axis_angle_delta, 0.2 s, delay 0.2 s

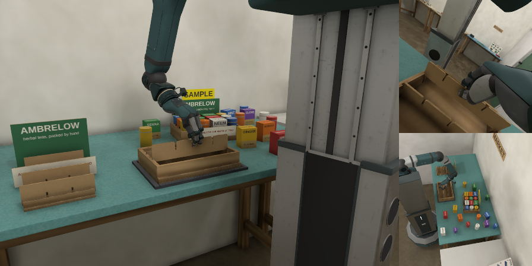R 67 -342 87, -16 23 -96, 11 97 21, 0, tips 17 43 122, 22 57 125, 5 55 124. Base. Camera 582 303 322, -62 -75 -25, -77 64 0

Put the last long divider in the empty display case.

position: 0.0 0.0 -1.1; thumb: 0.0 0.6 -0.2; index: 0.0 -0.3 -0.1; middle: 0.0 -0.3 -0.1
